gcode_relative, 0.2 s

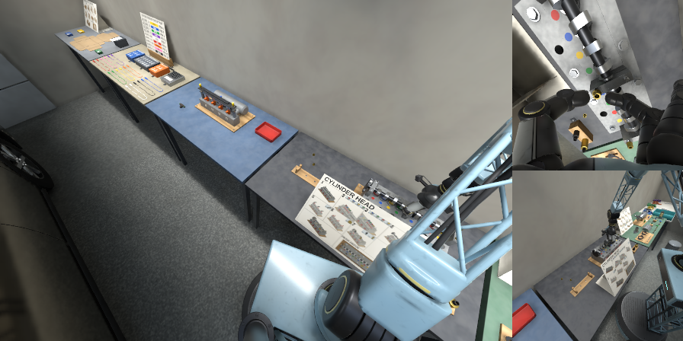R 557 -315 165, 1 0 -100, 60 -80 1, 24, tips 0 -25 157, 30 125 157, 0 22 160, -30 124 157. Base. Camera 9 228 939, 54 20 -82, 35 -94 0

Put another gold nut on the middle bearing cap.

G91 G1 X-6.4 Y-3.5 Z28.3 A0.0 B0.0 C-0.7 S25.7
